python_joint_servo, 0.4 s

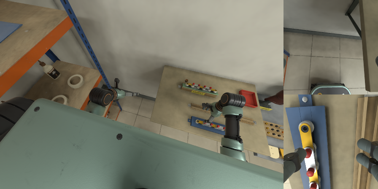R joints 3 19 99 19 -102 3, 432 -336 937, -1 0 -100, 100 0 -1, 73, tips 0 -45 147, 12 46 147, -12 45 146. L joints -28 4 138 12 -72 96, 394 203 1041, 60 -17 -78, -2 -98 20, 126, tips 0 75 145, 12 -74 147, -12 -74 147. Torso joints 891. Base. Camera 113 16 1632, 44 13 -89, 29 -96 0
right.servo_j([0.055, 0.327, 1.719, 0.335, -1.772, 0.047])
right.gripper.move(0.073)
right.move_thumb(0.000, -0.045, 0.147)
right.move_index(0.012, 0.046, 0.147)
right.move_middle(-0.012, 0.045, 0.146)
left.servo_j([-0.492, 0.065, 2.415, 0.209, -1.262, 1.675])
left.gripper.move(0.126)
left.move_thumb(0.000, 0.075, 0.145)
left.move_index(0.012, -0.074, 0.147)
left.move_middle(-0.012, -0.074, 0.147)
torso.move(0.891)
base.move(0.000, 0.000, 0.000)

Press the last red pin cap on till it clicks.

right.servo_j([0.048, 0.229, 1.768, 0.238, -1.812, 0.045])
right.move_thumb(0.000, -0.045, 0.146)
right.move_index(0.012, 0.045, 0.147)
left.servo_j([-0.492, 0.059, 2.413, 0.206, -1.262, 1.669])
